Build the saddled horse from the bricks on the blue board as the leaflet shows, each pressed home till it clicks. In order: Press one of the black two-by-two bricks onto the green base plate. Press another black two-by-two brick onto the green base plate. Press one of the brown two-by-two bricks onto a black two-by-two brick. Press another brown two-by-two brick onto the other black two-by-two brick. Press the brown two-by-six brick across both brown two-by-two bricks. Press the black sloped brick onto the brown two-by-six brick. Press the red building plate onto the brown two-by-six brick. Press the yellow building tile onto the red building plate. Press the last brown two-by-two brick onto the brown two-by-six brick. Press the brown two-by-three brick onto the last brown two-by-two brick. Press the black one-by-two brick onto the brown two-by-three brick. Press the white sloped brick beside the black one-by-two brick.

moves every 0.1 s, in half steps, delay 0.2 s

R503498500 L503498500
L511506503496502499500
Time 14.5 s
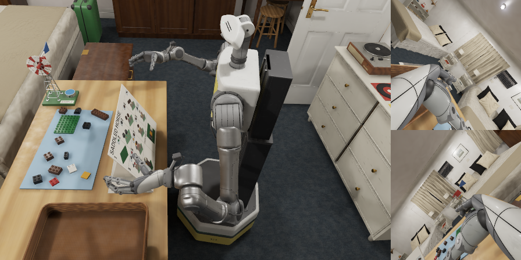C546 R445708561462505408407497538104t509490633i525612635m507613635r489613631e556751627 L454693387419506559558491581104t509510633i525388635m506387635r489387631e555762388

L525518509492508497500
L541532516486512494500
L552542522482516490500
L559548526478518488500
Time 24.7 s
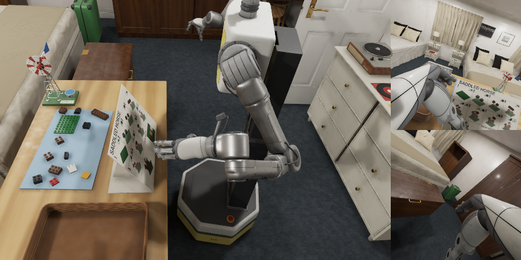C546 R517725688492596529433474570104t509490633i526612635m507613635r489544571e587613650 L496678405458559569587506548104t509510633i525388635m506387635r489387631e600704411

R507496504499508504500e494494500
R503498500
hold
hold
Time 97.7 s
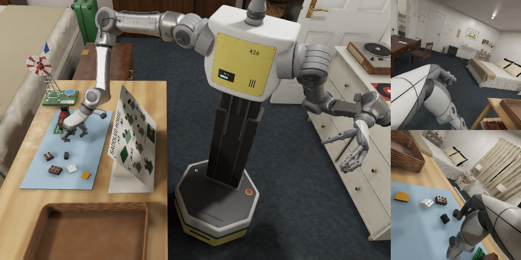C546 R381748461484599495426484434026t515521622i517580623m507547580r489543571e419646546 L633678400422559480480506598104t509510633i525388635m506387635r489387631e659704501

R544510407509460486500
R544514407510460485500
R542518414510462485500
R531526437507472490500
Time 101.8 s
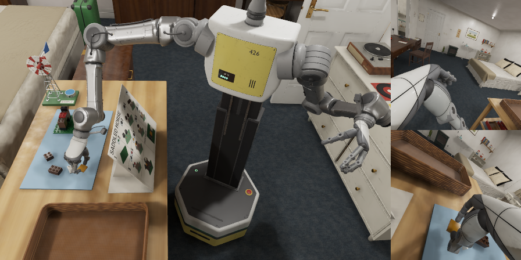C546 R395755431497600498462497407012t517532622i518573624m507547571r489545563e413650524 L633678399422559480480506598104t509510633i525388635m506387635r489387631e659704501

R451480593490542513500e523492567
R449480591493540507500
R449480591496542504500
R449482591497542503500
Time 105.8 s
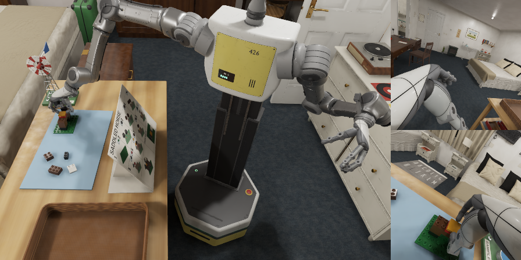C546 R355745503499600492400498493017t516529622i517576623m507548570r489545562e422631554 L633678400422559480480506598104t509510633i525388635m506387635r489387631e659704501

R518514499509500497500t500498500m500500505r500500505e496506493
R506516500r500500503e499518501
R504518501i500500501e500522503
R506522503m500500501r500500501e500520500
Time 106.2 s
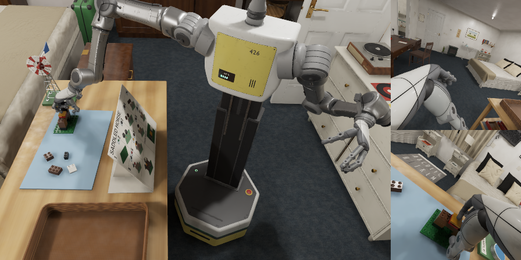C546 R360745503500600500400500493026t515522622i517580623m507547578r489543569e420628551 L634678400422559480480506598104t509510633i525388635m506387635r489387631e659704501

R506522503e501518501
Ri500500503
R504510501i499500504
R504498501
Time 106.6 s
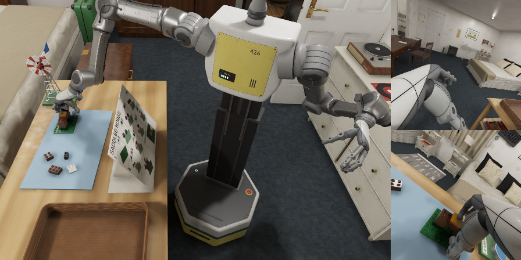C546 R360747503498600500400498493026t515521622i517580621m507547580r489544571e420631552 L634678400422559480480506598104t509510633i525388635m506387635r489387631e659704501

R504482501i499501504
R504468501
R503460500i500500499
R503464500
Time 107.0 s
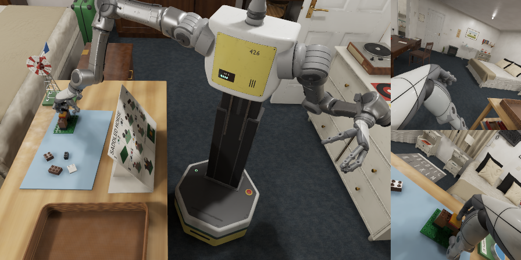C546 R360745503500600500400500493026t515521622i516581625m507547580r489544571e420628551 L633678400422559480480506598104t509510633i525388635m506387635r489387631e659704501

R503478500
R501492499i500500499
hold
hold
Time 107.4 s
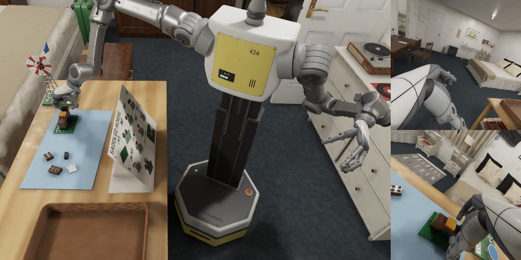C546 R360739503500600500400500493026t515521622i516580624m507547580r489544571e420620550 L634678400422559480480506598104t509510633i525388635m506387635r489387631e659704501

hold
Rt499498503i500504504m499500504
Rt497490510i502514511m499502522
Rt495478512i506524512m498524545
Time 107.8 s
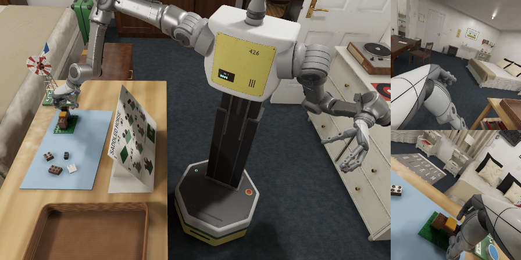C546 R360739503500600500400500493027t515521622i517581624m507547580r489544571e420620550 L633678400422559480480506598104t509510633i525388635m506387635r489387631e659704501

Rt495475507i506521506m500557547
Rt497481501i506514500m501559528
Ri504507499
Rt499496499m501515500
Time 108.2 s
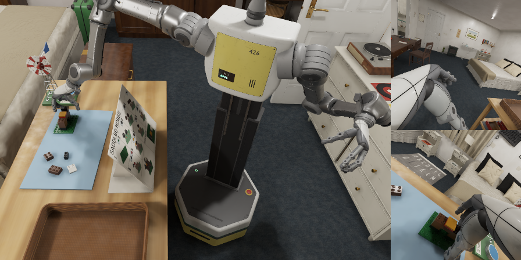C546 R360739503500600500400500493084t510497634i522607636m505587633r489544571e420620550 L633678400422559480480506598104t509510633i525388635m506387635r489387631e659704501

hold
R501498496t500503500i501500500m500497500
R499502479499492501500t501506501i500497500m500492500
R494506456500484506500t501509500i500494500m500489500
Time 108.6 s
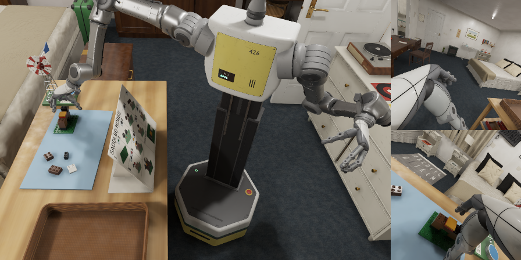C546 R360739503500600500400500493104t509490633i525611635m507612635r489544571e420620550 L633678400422559480480506598104t509510633i525388635m506387635r489387631e659704501

R492510435500476517500t502510500i500492499m500489500
R493512418498470530500t502510500m500490500
R493514418497470540500t502510500i500495499m500490500
R494514422497472542500t502510500i500493500m500490500e511602503
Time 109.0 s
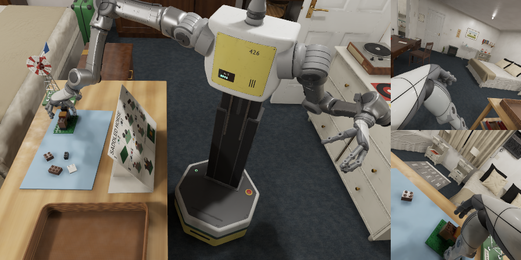C546 R359740494495600500402495482084t510501634i525602636m506600635r489544571e420627550 L633678400422559480480506598104t509510633i525388635m506387635r489387631e659704501

R493516418497470531500t502511500i500490500m500489500e507588487
R489516411500468514500t501504500i500489500m500495500e499570470
R484516412507470490500t500503500i500490500m500496500e482526450
R483514416512470469500t500503500i500495500e466488427
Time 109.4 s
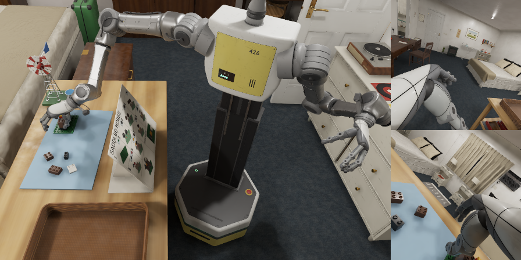C546 R355744474469595493415469458057t513515634i525591635m506585635r489544571e421647550 L634678400422559480480506598104t509510633i525388635m506387635r489387631e659704501

R483512422512472463500i500497500
R483514428512474466500t500505500i500497500m500497500r500500499
R485518442510480476500t500501500i500499500m501500500r500499500
R489524460504486487500m500501500r500500501
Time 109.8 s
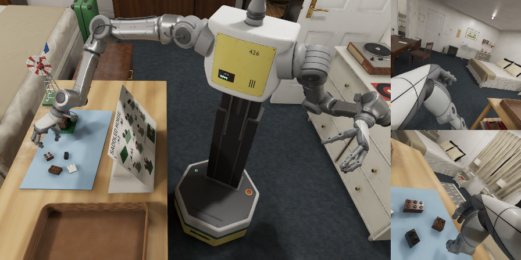C546 R352749456491599497422491438049t513518634i525584635m506583635r489544571e415649535 L633678400422559480480506598104t509510633i525388635m506387635r489387631e660704501

R497522480503492494500r500500501
R503510494501498499500
hold
hold
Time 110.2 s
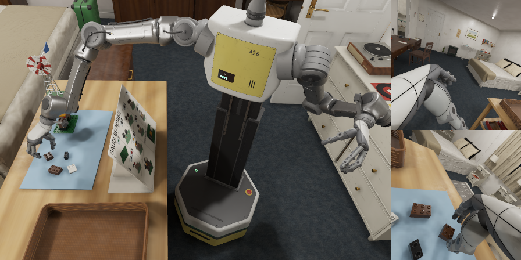C546 R350754448500600500428500431048t513519634i525583635m507583635r489543572e411648519 L633678399422559480480506598104t509510633i525388635m506387635r489387631e659704501

R503500500
R504516499t501504500i500496500m500496500
R504532499t501505500i500495500m500495500
R504530499i500495500m500495500
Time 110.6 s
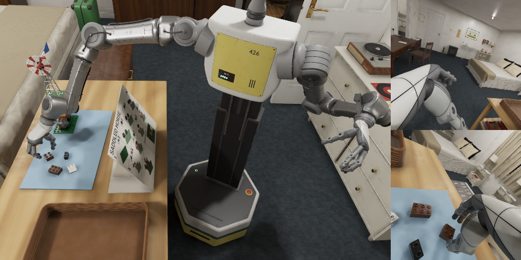C546 R350755448500600500428500431048t513519634i525583635m506583635r489543572e411648518 L633678400422559480480506598104t509510633i525388635m506387635r489387631e659704501

R504520501t501504500i500495500m500495500
Ri500495500m500495500
Rt501503500i500495500m500495500
R503496500t501503500i500495500m500495500
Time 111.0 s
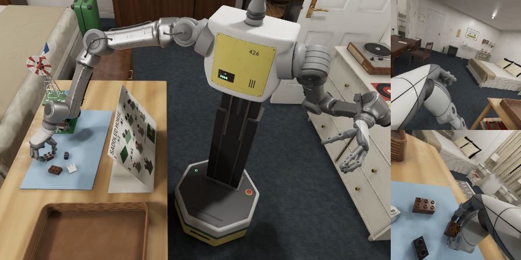C546 R351761448500600500428500431037t514524634i525577635m506577635r489543572e412654517 L633678400422559480480506598104t509510633i525388635m506387635r489387631e660704501

Rt501503500i500495500m500495500
Rt500499500i500498500m500499500
Rt501512497i499495498m500495497r500500498
Rt502526492i499489496m500489495r500500497
R503494503t504535487i498484494m500484493r500500497
